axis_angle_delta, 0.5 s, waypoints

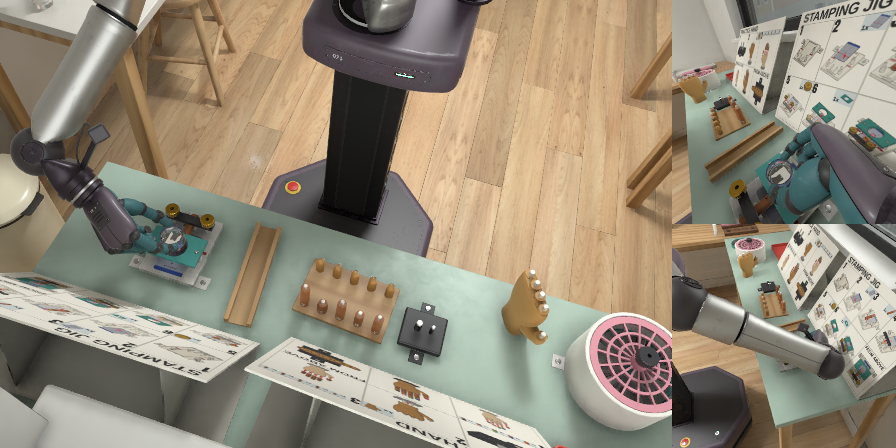R 484 -220 76, -39 58 -71, 82 58 2, 22, tips 15 21 124, 15 71 125, 6 45 63, -10 43 56, -22 42 51. Base. Camera 909 142 942, -53 -10 -84, -29 95 7

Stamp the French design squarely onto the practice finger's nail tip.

position: -1.7 -2.1 3.2; rotation: -0.75 -0.43 -0.51 18.7; gripper: 0.6; thumb: 0.1 1.4 -0.3; index: 0.2 -1.3 -0.3; middle: 0.0 0.0 0.0; ring: 0.0 0.0 0.0; little: 0.0 0.0 0.0
